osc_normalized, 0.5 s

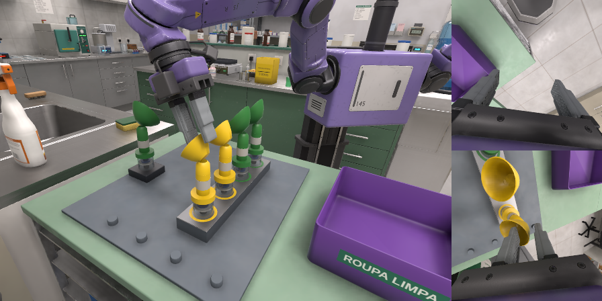R 419 -626 207, 27 30 -91, 61 68 41, 29. L 424 18 282, 0 0 -100, 0 100 0, 94. Base. Camera 810 -666 371, -88 19 -44, 20 98 4

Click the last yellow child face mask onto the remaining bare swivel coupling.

[-0.036, -0.040, 0.148, 0.000, 0.000, 0.000, 0.38, 0.000, 0.000, 0.000, 0.000, 0.000, 0.000, -1.00, 0.000, 0.000, 0.000]
